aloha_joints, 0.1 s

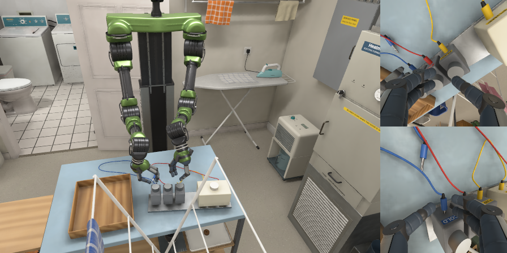R joints -4 29 73 -11 -104 -79, 649 -134 945, 8 47 -88, 13 87 48, 26, tips 0 -22 145, 12 21 147, -12 21 146. L joints -22 37 69 -26 -76 -118, 715 -13 1012, 9 -21 -97, 82 57 -5, 26, tips 0 22 145, 12 -21 147, -12 -21 146. Torso joints 711. Base. Camera 1575 -203 1889, -80 23 -55, 25 97 4
[-0.391, 0.653, 1.197, -0.448, -1.330, -2.062, 0.21, 0.000, 0.022, 0.145, 0.012, -0.021, 0.147, -0.012, -0.021, 0.146, -0.078, 0.505, 1.275, -0.200, -1.811, -1.380, 0.21, 0.000, -0.022, 0.145, 0.012, 0.021, 0.147, -0.012, 0.021, 0.146, 0.711, 0.000, 0.000, 0.000]

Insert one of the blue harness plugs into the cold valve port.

[-0.425, 0.591, 1.285, -0.536, -1.130, -2.293, 0.21, 0.000, 0.023, 0.146, 0.012, -0.021, 0.147, -0.012, -0.021, 0.147, -0.077, 0.513, 1.263, -0.200, -1.810, -1.381, 0.21, 0.000, -0.021, 0.145, 0.012, 0.022, 0.146, -0.012, 0.021, 0.146, 0.711, 0.000, 0.000, 0.000]
